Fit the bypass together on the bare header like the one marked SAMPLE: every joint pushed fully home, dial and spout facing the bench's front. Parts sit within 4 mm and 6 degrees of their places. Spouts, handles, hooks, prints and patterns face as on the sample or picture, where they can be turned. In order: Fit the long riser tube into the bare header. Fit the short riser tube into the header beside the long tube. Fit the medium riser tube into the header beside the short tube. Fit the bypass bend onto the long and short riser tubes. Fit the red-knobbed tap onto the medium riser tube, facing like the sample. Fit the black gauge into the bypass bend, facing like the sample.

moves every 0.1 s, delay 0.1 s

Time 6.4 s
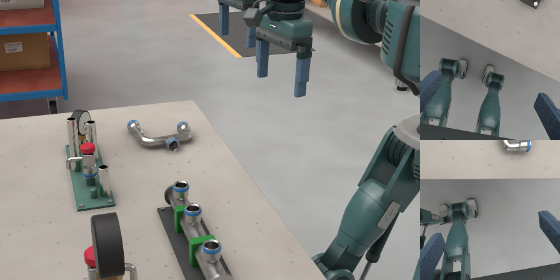C525 R516599600500600499451501587110e546568666 L534598519501600500450500587110e588542466

hold
B505501501
B517502502
B533503505
B546505507
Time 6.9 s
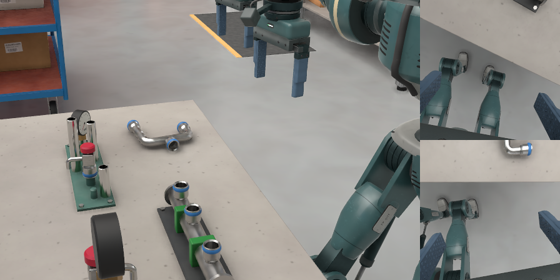C525 R513599598500600499450501587110e543568664 L531597516500600500450500587110e586542464

B553506508
B553506507
B546505506
B534504505
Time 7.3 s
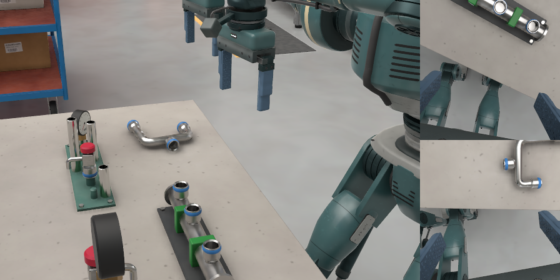C525 R494599582500600499448501586110e524568650 L514598500501600500448500585110e571542451

B517502503
hold
hold
hold
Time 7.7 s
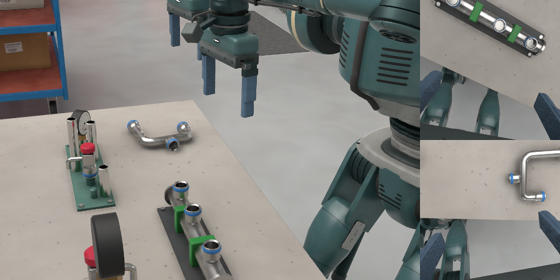C525 R488599577500600499448501585110e515567643 L509598495501600500447500585110e564542444

hold
hold
hold
R489504497500504500460 L502499491499501502500
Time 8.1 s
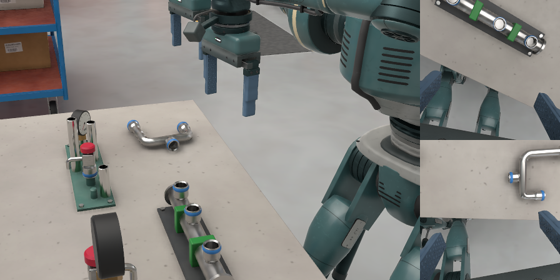C525 R489599577500600499448501585110e516568643 L509598496501600500448500585110e565542445

R476509493500508500460e491493492 L504499480498502504500
R464514488500513500460 L506498468498502506500
R456517486500516500460 L508498461497503507500
R451518485500517500460 L509497458497503507500
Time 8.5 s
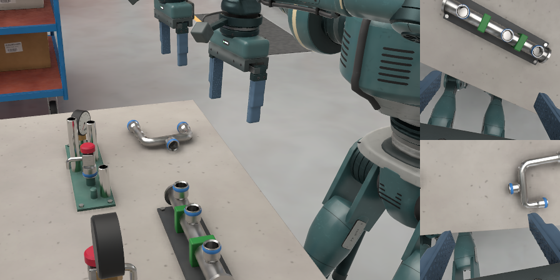C525 R477603574501600499460501592083e512564640 L511597486494600497450499586110e570541439

R450519485500518500460 L509497458496503507500
R450519485500518501500 L508497458496503508500e532500475
R450519485500518501500e477493468 L508497458496504508500e534501476
R451519485500518501500e477496465 L509497458497504508500
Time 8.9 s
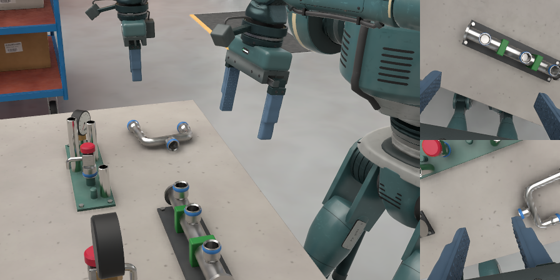C525 R456611568501600500485500599047e503557628 L515596468482598493454498589110e583541427

R450519484500518501500 L508497458497503507500
R450519484500517501500 L508497458496503507500
R452518485500517501500 L509497458496503508500
R460515488500514501500 L509497458496503508500
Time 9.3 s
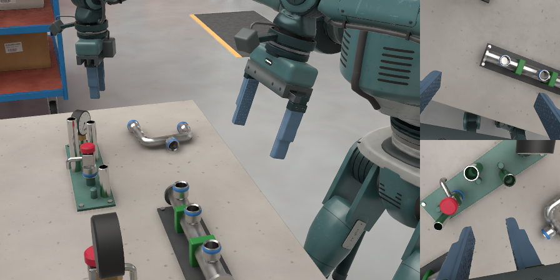C525 R435620561501600500510500599038e493557611 L518595450471595489460498591110e597544418

R471510491499510501500 L509497458496503508500
R484505495499506501500 L509497458496503507500
L509496458496504507500e534512491
L509496459496504508500e533513493
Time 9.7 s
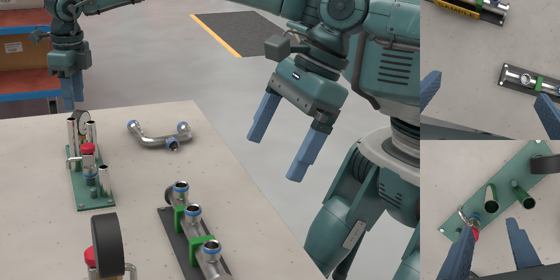C525 R425624558500600500523500597038e488560598 L522593432460590486464498593110e612551411

L508496459497503508500e531513495
L508497458497503508500
L508496460496503507500
L508497467497502506500
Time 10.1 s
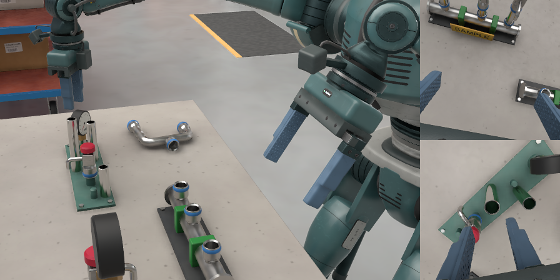C525 R425624558500600500523500597038e488560598 L525592415449584485470499595110e626556409

L505498476498502505500
L502499487
hold
hold
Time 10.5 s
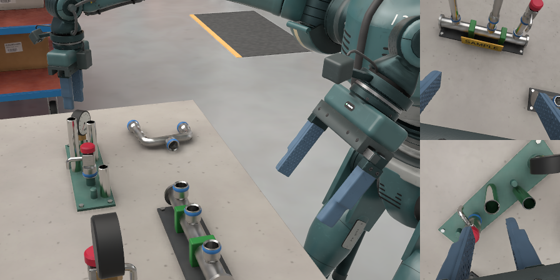C525 R425623558500600500523500597038e488560598 L527591406443581484472500596110e633560409

hold
hold
R498506502
R495512504
R493520505
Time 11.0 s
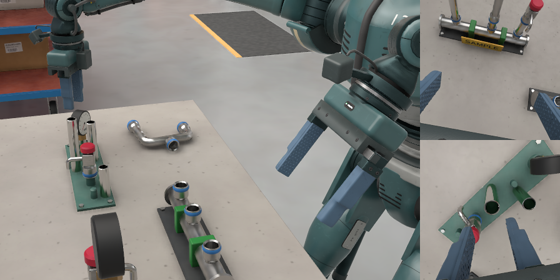C525 R425624558500600500523501597038e488561598 L527591406444581484472500596110e633560409

R493524504
R496528503
R498527501
R499522500
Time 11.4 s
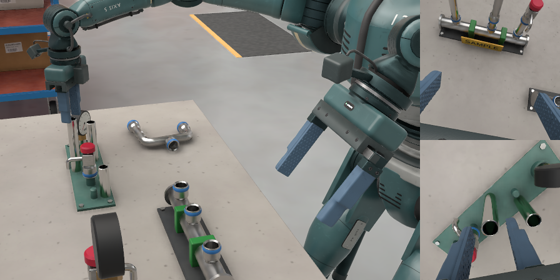C525 R422634560500600500523500597038e487566597 L527591406444581484472500596110e633560409

R500516500
R500509500
hold
hold
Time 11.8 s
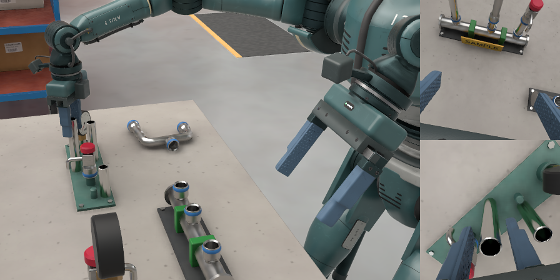C525 R422641560500600500523500597038e486569596 L527591406444581484472500596110e633560409

hold
R500499500500500500462
hold
hold
hold
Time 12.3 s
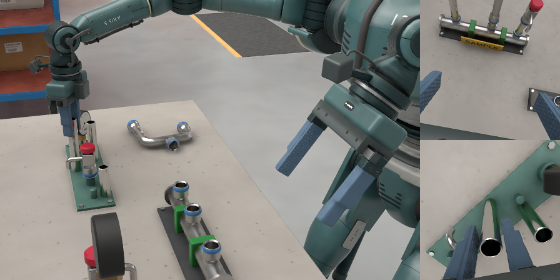C525 R422641560500600500523500597024e486569596 L527591406444581484472500596110e633560409

hold
hold
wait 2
R500488500e501491500
R500474500
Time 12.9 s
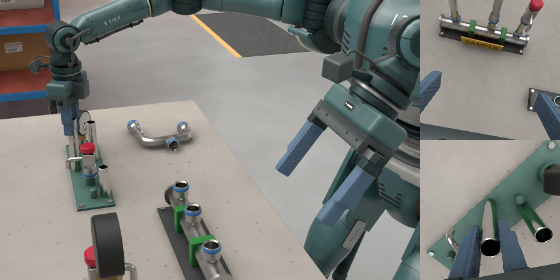C525 R422641560500600500523500597021e486569596 L527591406444581484472500596110e633560409

R500458499
R502449499 L501500500
R506447493
R512452485501499500500
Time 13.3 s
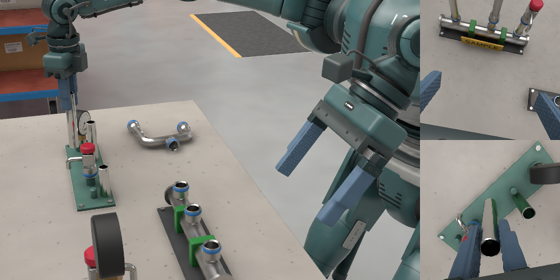C525 R423623560500600499523501597021e488562597 L527591406444581484472500596110e633560409

R521466473501498500500
R529480463500497500500e504482496
R532492459500497499500
R533499457500498499500
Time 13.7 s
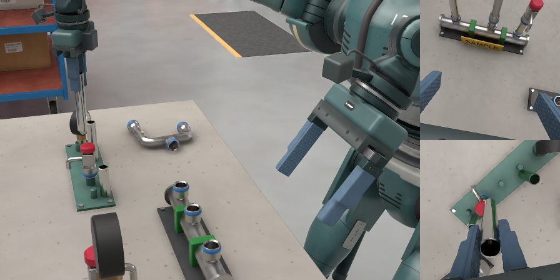C525 R432610547499600500520500598021e490553596 L527591406444581484472500596110e633560409

R534503457500498500500
R534504457500497500500
R534503457500497500500
R533504456500498500500e501493478
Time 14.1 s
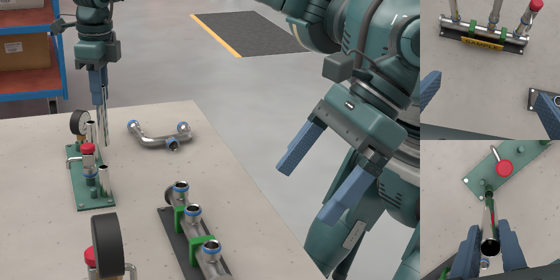C525 R447611529500600501517500599021e490550591 L527591406444581484472500596110e633560409

R533504457500498500500e501493474
R533503457500497499500e501496471 L500500500
R534503457499497499500e502497470
R534503457499497500500
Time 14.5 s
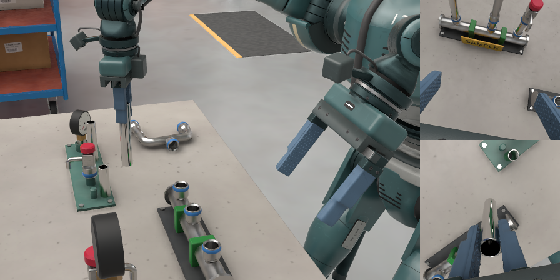C525 R461612510500600501513499599021e490548580 L527591406444581484472500596110e633560409

R534503457
R533503457500497500500
R533503457500497500500
R533503457500497500500e511500461
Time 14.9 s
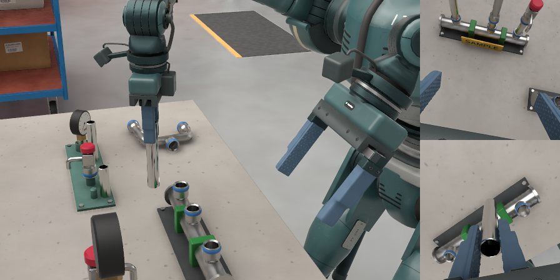C525 R475614492500600500509500600021e492548566 L527591406444581484472500596110e633560409

R533504457500498500500e514501460
R533503457500498500500e516504460
R534503457499497500500e518506460
R533503458499497500500e520507462
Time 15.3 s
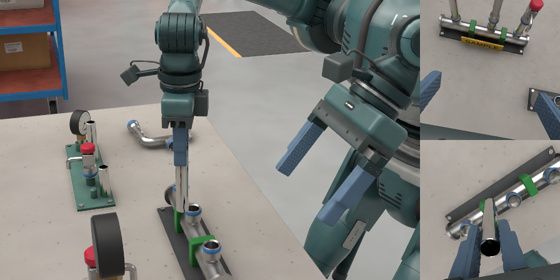C525 R490615473500600501506499600021e498549549 L527591406444581484472500596110e633560409

R527503466e519506467
R519502475500499500500
R509502487500499500500
R503503496
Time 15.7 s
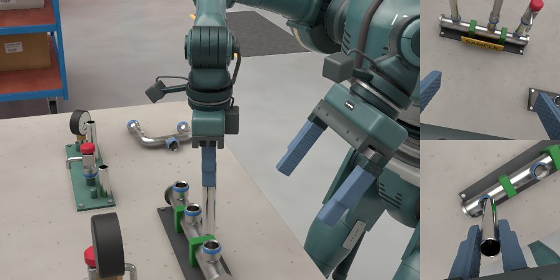C525 R500617460500600500503500600021e506551535 L527591406444581484472500596110e633560409

R499502500
hold
hold
hold
R501504498500500499500
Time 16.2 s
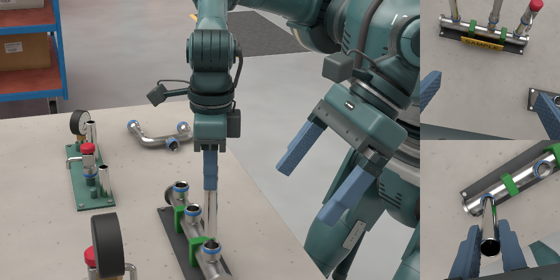C525 R500617460500600500503500600021e506552534 L527591406444581484472500596110e633560409

R501508496
R501510497
R501509499499501500500
R501508500499508500500
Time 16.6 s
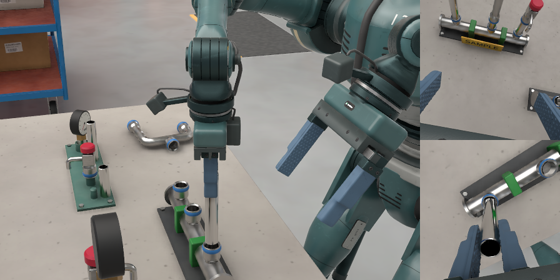C525 R500621458501600500503500600021e506554532 L527591406444581484472500596110e633560409

R500508500500515500500
R500509500500518500500
R500512501500518500500
R500515501500519500500
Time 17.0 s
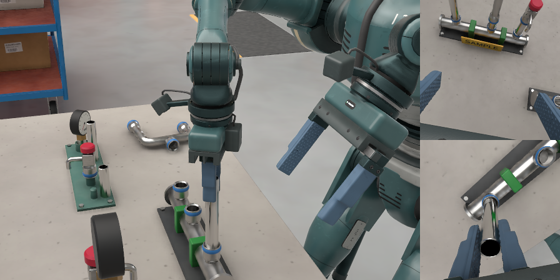C525 R500622458501600499520501598021e506555532 L527591406443581484472500596110e633560409

R500516500501518499500
R500515500501512499500
hold
hold
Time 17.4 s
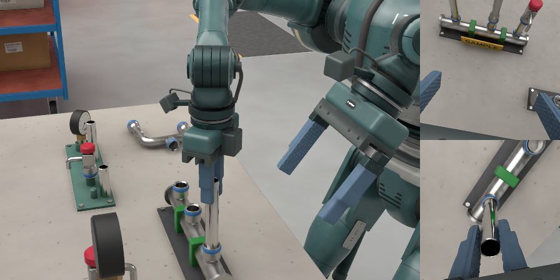C525 R500623459500600499543501590021e506554532 L528591406443581484472500596110e633560409

R500520500
R500526500
R500532500
R500533500
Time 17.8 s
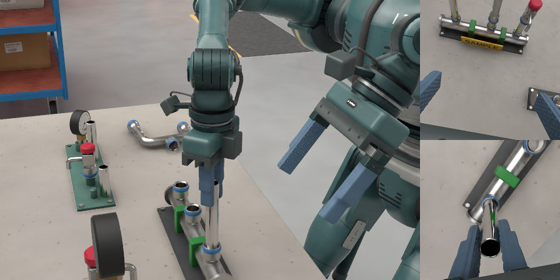C525 R500625459500600499543501590021e506555532 L528590407443581483472500596110e633560409

R500529500
hold
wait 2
R499522500
R499524500
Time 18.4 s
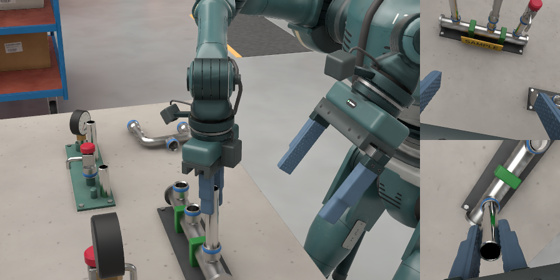C525 R501628459501600499543501590021e506557532 L528591407443581483472500596110e633560409

R499524500
hold
hold
R500511500
R500503500
